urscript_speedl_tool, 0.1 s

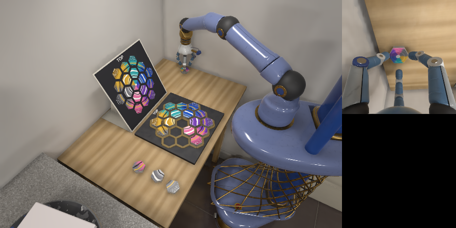R 77 842 1176, 1 100 -2, -91 0 -40, 49, tips 0 -32 146, 28 16 147, -28 17 147. Base. Camera 892, -1 74 67, 100 1 0

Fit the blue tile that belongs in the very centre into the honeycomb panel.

speedl(in_tool([-0.004, 0.000, 0.004, 0.00, 0.00, 0.00]), a=5)
rq_move(167)
set_thumb([0.000, 0.000, 0.000])
set_index([0.000, 0.000, 0.000])
set_middle([0.000, 0.000, 0.000])
set_base([0.000, 0.000, 0.00])
